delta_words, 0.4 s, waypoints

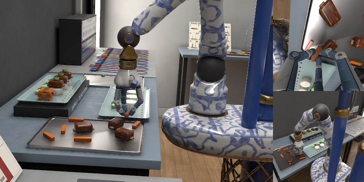R -17 388 1192, 1 100 -2, -97 1 26, 15, tips 0 -17 146, 12 7 145, -13 9 145. Base. Camera 450, 1 26 97, 100 -5 0

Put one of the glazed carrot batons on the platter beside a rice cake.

R down 4 away 101 ccw 10 close 15t500506498i500496499m500497500 B500500500
